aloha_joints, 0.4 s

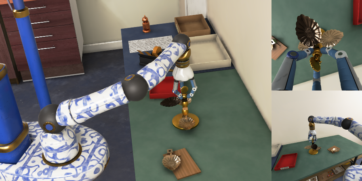R joints -9 71 86 67 109 -93 -157, 482 389 150, 0 0 -100, 61 80 0, 22, tips 0 -18 146, 17 10 146, -16 9 146. Torso joints 517. Base. Camera 806 -1113 1159, -29 80 -53, 96 28 -10
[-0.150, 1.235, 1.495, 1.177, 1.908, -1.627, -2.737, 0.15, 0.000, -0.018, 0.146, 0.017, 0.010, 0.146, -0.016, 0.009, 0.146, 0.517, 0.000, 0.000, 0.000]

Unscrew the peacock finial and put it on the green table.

[-0.154, 1.250, 1.524, 1.168, 1.885, -1.650, -2.930, 0.05, 0.000, -0.005, 0.140, 0.004, 0.001, 0.138, -0.001, 0.001, 0.138, 0.516, 0.000, 0.000, 0.000]
